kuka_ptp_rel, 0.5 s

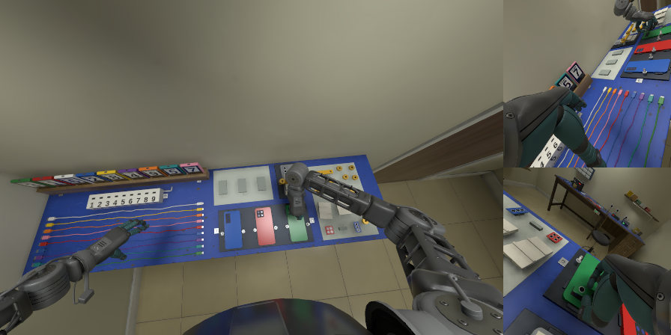R joints 23 42 -60 99 70 -101 -130, 288 -220 25, 0 0 -100, -100 3 0, 8, tips 17 30 106, 18 62 108, 7 45 64, -10 42 58. L joints 30 114 -87 130 -7 4 69, 252 414 155, 0 0 -100, -82 57 0, 96, tips 15 12 123, 21 -106 124, 4 -106 125, -13 -107 122. Torso joints 538. Base. Head -9 69. Camera 215 -8 818, 36 -5 -93, -15 -99 0

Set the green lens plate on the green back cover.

R: PTP_REL {A1 -0.30, A2 -1.49, A3 -1.14, A4 -3.17, A5 -1.49, A6 1.57, A7 -1.82}
R: GRIP(4.8)
R: SET_index({index_x -0.8, index_y 2.1, index_z 1.0})
L: PTP_REL {A1 0.04, A2 0.03, A3 -0.07, A4 0.01, A5 -0.01, A6 0.02, A7 -0.02}
